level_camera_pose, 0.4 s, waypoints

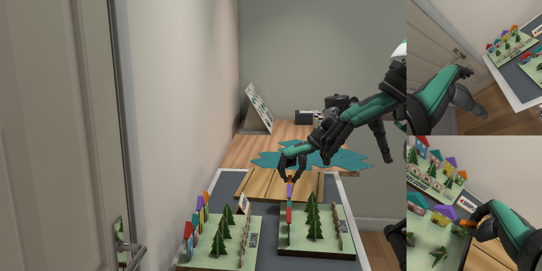R 265 488 1262, -15 99 3, -97 -16 20, 9, tips 15 34 124, 23 58 125, 7 57 125, -10 43 56, -22 42 51. L 297 261 778, 1 100 -1, 98 -1 -19, 96, tips 15 12 123, 21 -106 124, 4 -106 125, -13 -107 122, -28 -104 102. Base. Camera 621, -1 25 97, 100 4 0
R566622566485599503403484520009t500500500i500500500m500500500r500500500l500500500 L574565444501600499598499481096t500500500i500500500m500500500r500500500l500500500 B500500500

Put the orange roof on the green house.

R566623565487599505402486517000t501511497i499495498m500494497r500499500l501500500
